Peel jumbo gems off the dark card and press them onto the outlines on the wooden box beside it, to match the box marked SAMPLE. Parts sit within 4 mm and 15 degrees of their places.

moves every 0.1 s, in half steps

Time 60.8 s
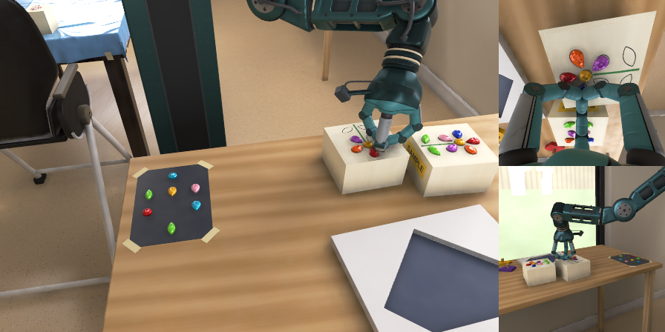C540 R560619398501600499545500589001t500491634i508505635m493504635e511560446

R496490501t500499502i501500502m499501502
R481484495t500496502i503502502m496502502
R459480485t500491502i507504502m492504502
R427484477500498500500t500489501i509505501m490506501
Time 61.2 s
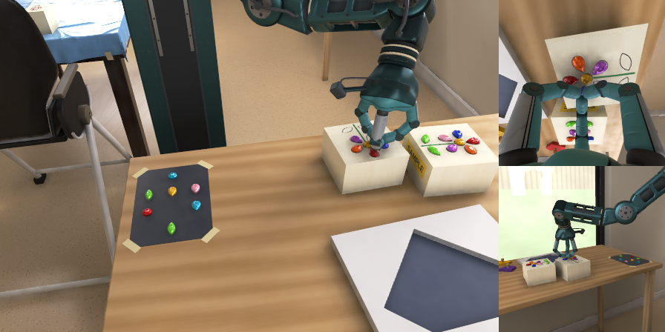C540 R557616397500600500545500589008t500487637i510506637m490506636e508563447

R401488468t500492500
R384494463500498500500i505503500
R379496460
R376500460500498500500
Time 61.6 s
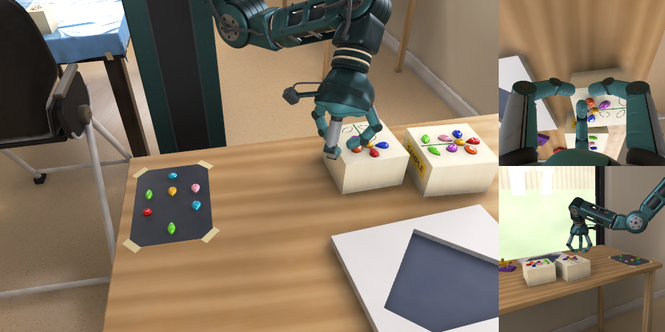C540 R538614391501600500544500590024t500480637i517510637m482510637e493574446

R376500460
R374504461500496503500
R376504460
R376508460
